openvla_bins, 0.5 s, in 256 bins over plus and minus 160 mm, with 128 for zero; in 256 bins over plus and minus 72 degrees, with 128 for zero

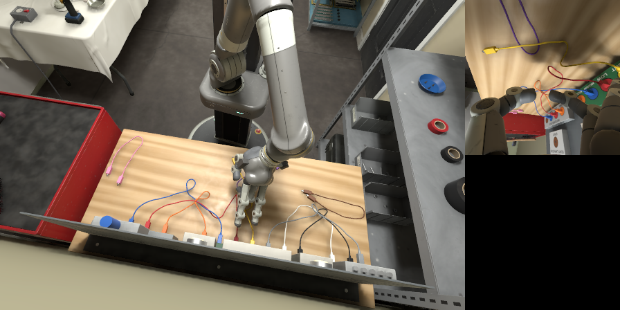R 14 95 743, -46 49 74, 18 87 -47, 21, tips 0 -23 158, 30 125 157, 0 21 160, -30 125 156. Base. Camera 1666, 3 -46 -89

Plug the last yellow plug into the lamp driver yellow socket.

128 99 159 125 155 181 35 128 128 128 128 128 128 128 128 128 128 128 128 128 128 128
